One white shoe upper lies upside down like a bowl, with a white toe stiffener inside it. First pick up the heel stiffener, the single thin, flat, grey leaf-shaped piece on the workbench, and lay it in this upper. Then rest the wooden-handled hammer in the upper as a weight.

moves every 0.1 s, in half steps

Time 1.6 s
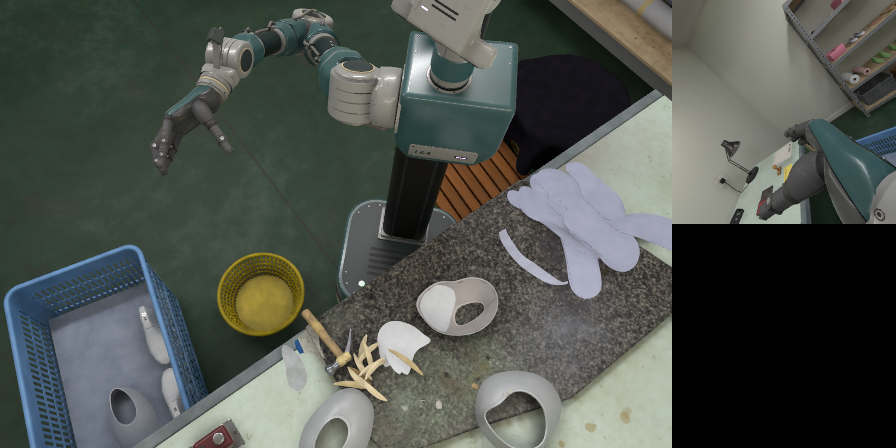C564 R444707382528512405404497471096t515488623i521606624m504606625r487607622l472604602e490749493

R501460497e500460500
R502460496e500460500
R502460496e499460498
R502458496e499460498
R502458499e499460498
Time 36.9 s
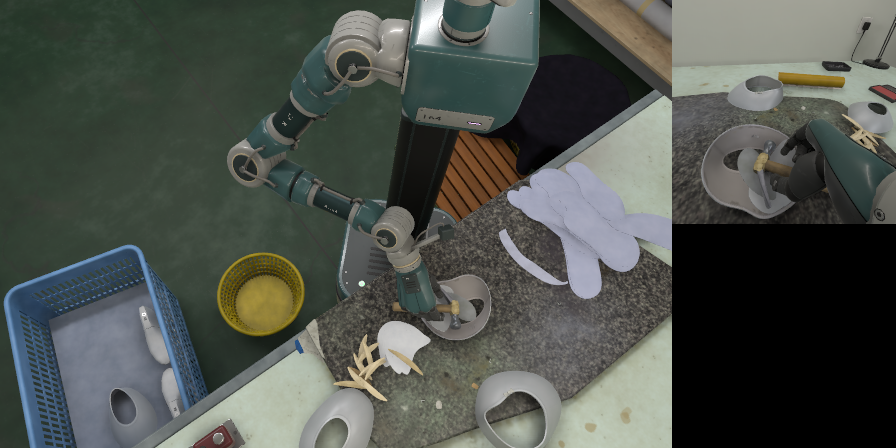C564 R562791341552586499499500400018t515523624i515570625m507544574r490541566l479539560e464750407

R501510502
R503510501
R503510501
R501510502
R502510503
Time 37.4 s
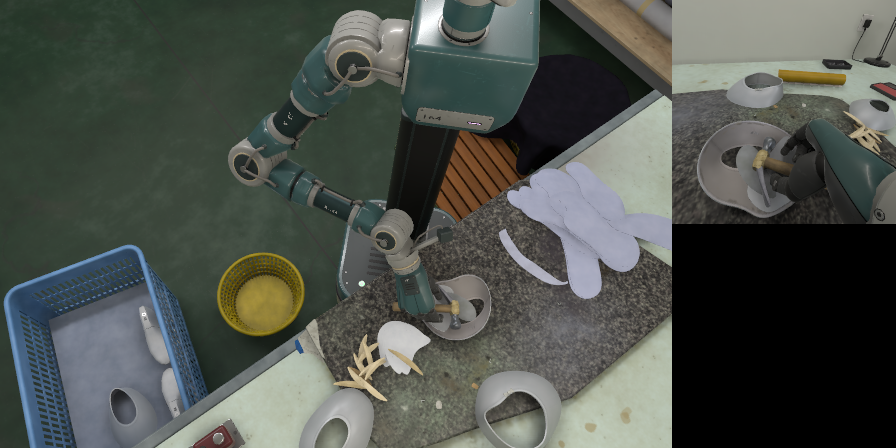C564 R562793341552586499499500400018t515523624i515570625m507544574r490541566l479539560e464750408

R501510502
R503512501
R503512501
R501510502
R501510502
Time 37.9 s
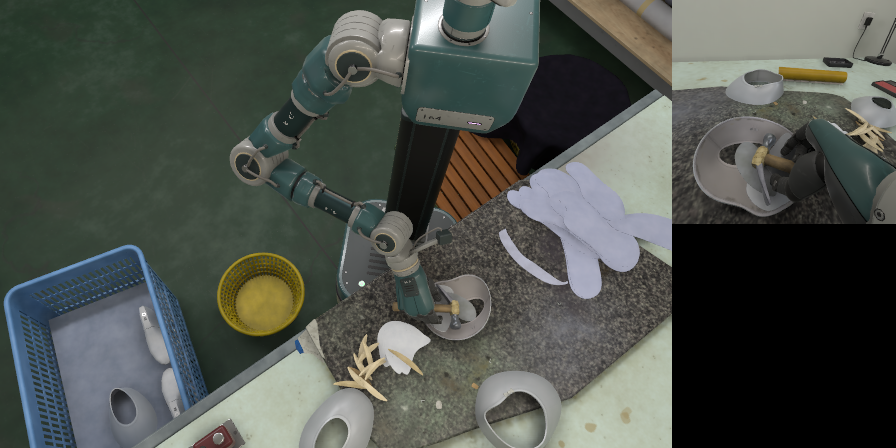C564 R562796341552586499499500400018t515523624i515570625m507544574r490541566l479539560e465751409

R501510502
R503510501
R501510502
R501498502
hold
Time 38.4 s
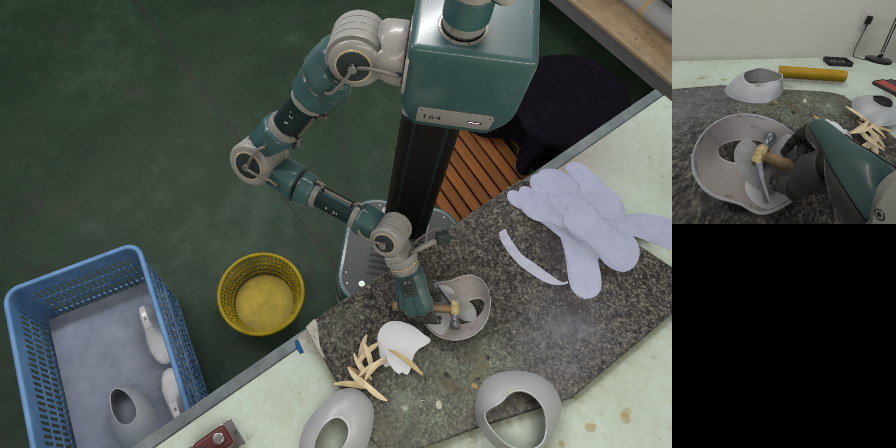C564 R561797342552586499499500400018t515524624i515570625m507544574r490541566l479539560e465751410

Rt499500500
hold
hold
hold
hold
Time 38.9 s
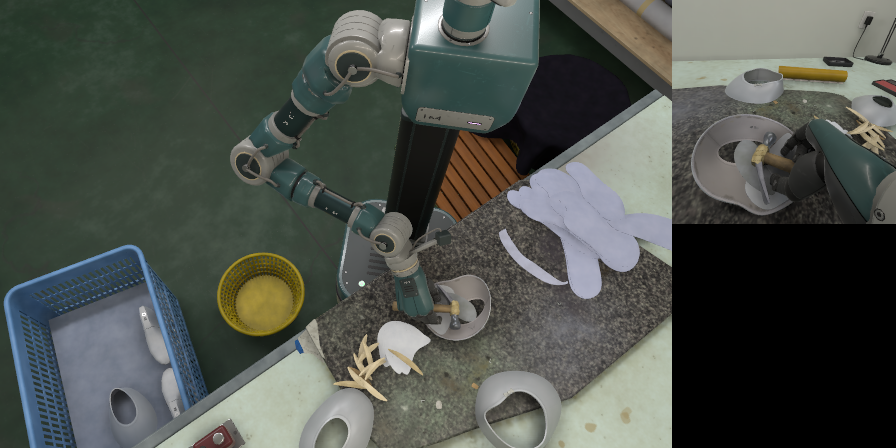C564 R562797341552586499499500400018t515524624i515570625m507544574r490541566l479539560e465751410

Rt500504500i500496500
R503498501t500505500
Ri500496500
Rt500504500i500496500
Rt500504500i500496500
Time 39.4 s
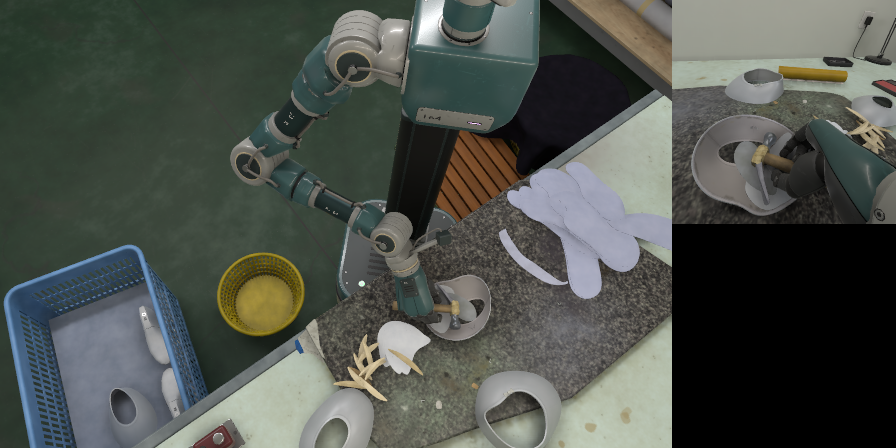C564 R562797341552586499499500400010t515529624i515564625m507544574r490541566l479539560e465751409

Ri500496500
Rt500504500i501495500
Rt500504500i501495500
Rt500499500i501495500
Rt500504499i500496499
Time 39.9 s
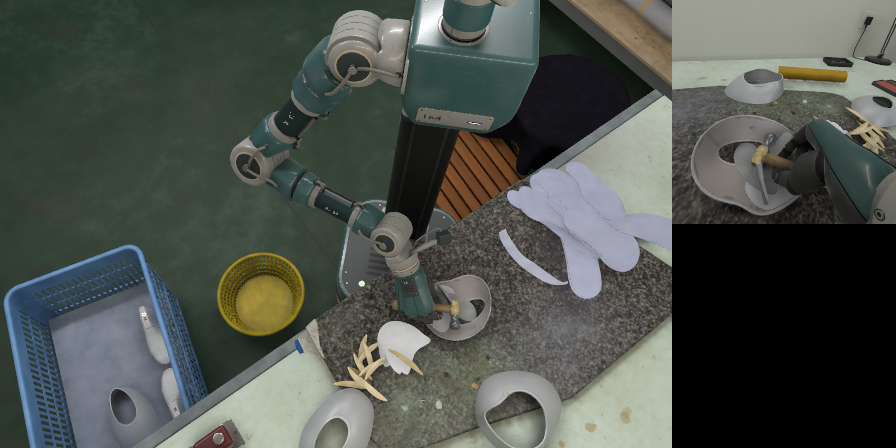C564 R562797341552586499499500400005t515532625i516559626m507544574r490541566l479539560e465751409

Rt501514496i502487495m500500497r500500497l500500498
Rt503524491i504479490l501500497
Rt503525490i504478489m500500497r500500497
Rt502525490i503477489m500500497r500500497l501501497
R501498502m500500497
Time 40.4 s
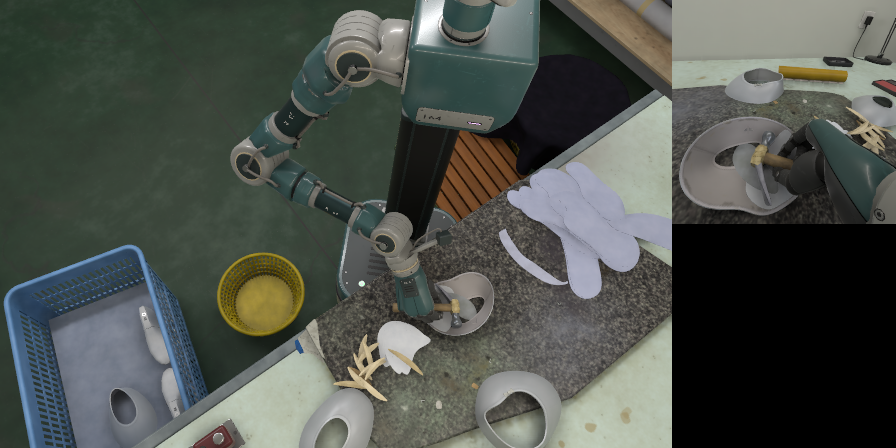C564 R562797341551586499499500400001t515534624i518557625m507544570r491541562l479540556e465751409

Rm500500497r499500497l500500498
Rm500500497r499500497l500500498
hold
R503494501t503524490m500500497r500501497l500501498
R503486501
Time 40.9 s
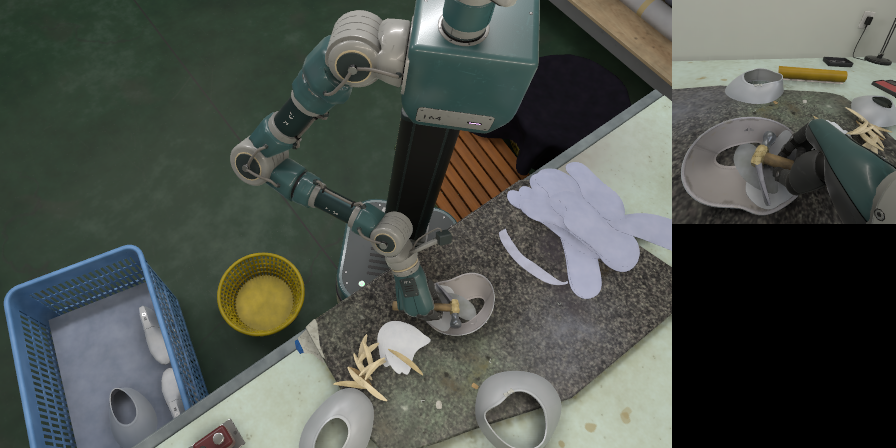C564 R562796341551586499499500400001t515534624i518557625m507544565r490541558l479541553e465751409

R503476501i503478490m500500497l500501498
R505468501
R513466502m500501498r500501499l500501499
R524470502500502500500
R532480503500504500500t502517493r500502499
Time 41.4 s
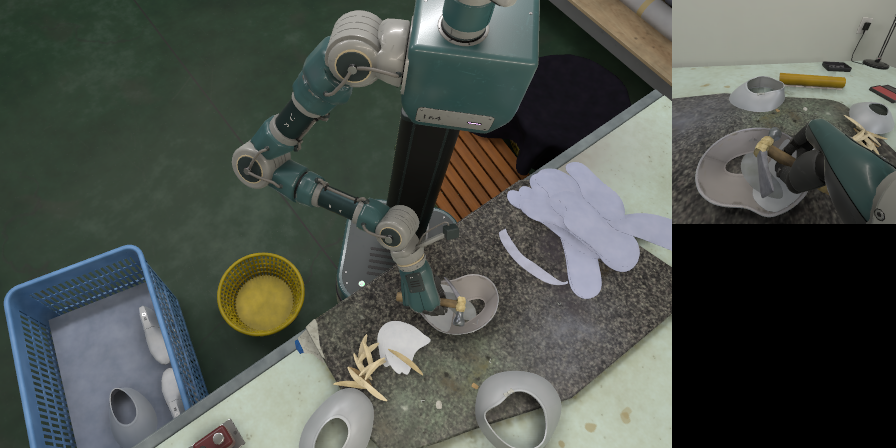C564 R564789342551586499498500400000t516541622i517551623m507545562r490542556l478542551e466751408

R534488503500506500500
R524494505t502518493
R511498503i503483492
hold
hold
